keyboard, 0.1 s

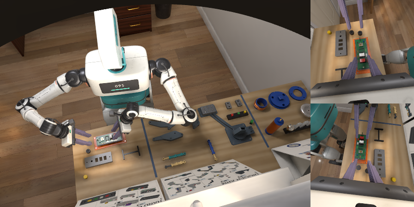R -386 1211 480, 49 87 10, 20 0 -98, 39. L -252 1236 525, -48 87 -13, -25 1 97, 39. Base. Camera 2062, -1 86 51, 100 2 0

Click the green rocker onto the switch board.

L> d18 r10 w1 q2 x8
